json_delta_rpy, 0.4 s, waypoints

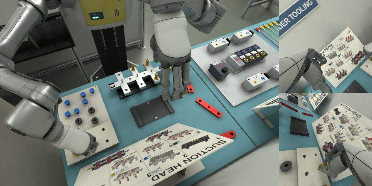R 743 -164 63, 0 0 -100, 57 82 0, 0, tips 17 40 134, 17 62 135, 7 47 72, -11 44 63. L 694 91 326, 0 0 -100, -100 0 0, 104, tips 9 10 133, 25 -112 135, 7 -113 135, -11 -113 131. Base. Camera 911 -21 642, -50 13 -86, 25 97 0

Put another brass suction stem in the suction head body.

{"right": {"position": {"x": -31.6, "y": 36.7, "z": 27.5}, "rotation": {"roll": 0.0, "pitch": 0.1, "yaw": 0.0}, "thumb": {"thumb_x": 1.0, "thumb_y": 13.9, "thumb_z": -5.0}, "index": {"index_x": 2.2, "index_y": -13.2, "index_z": -4.9}, "middle": {"middle_x": 0.0, "middle_y": 0.5, "middle_z": -3.9}, "ring": {"ring_x": -0.5, "ring_y": 1.9, "ring_z": -2.5}}, "left": {"position": {"x": -0.2, "y": 0.1, "z": 0.1}, "rotation": {"roll": -0.1, "pitch": 0.0, "yaw": 0.0}}}
